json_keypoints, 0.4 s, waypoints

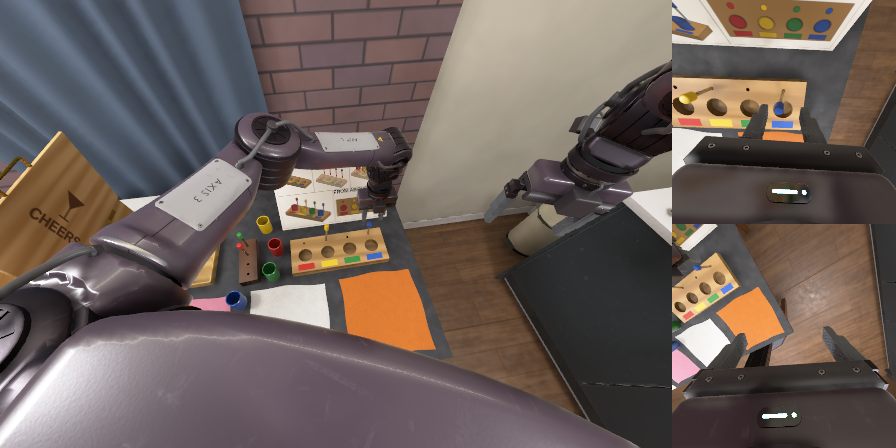R 438 -267 405, 0 0 -100, 0 -100 0, 110. L 572 6 142, 0 0 -100, 36 -93 0, 45. Base. Camera 125 15 752, 53 14 -84, 25 -97 0
{"right": {"points": [438.2, -267.0, 525.3, 438.0, -201.7, 405.5, 438.0, -331.7, 405.2]}, "left": {"points": [572.4, 6.7, 262.3, 584.1, -24.0, 142.4, 560.9, 36.8, 142.3]}, "base": [0.0, 0.0, 0.000]}

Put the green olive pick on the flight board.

{"right": {"points": [437.8, -266.3, 525.5, 437.7, -201.2, 405.6, 437.7, -331.2, 405.4]}, "left": {"points": [519.2, 143.3, 279.1, 530.9, 112.7, 159.1, 507.7, 173.5, 159.0]}}
